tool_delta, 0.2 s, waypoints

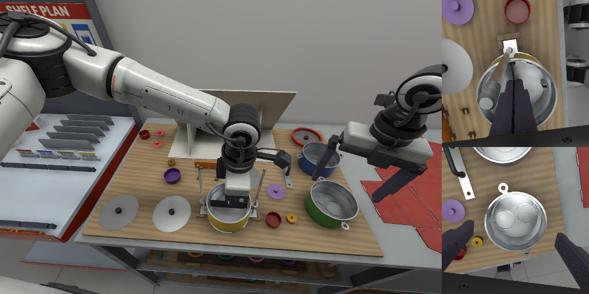R 313 389 253, 0 100 0, 89 0 -45, 128. L 36 451 242, 0 100 0, -7 0 -100, 1. Base. Head 13 45. Camera 530, 0 71 71, 100 0 0

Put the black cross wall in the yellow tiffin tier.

L500500511500500500499
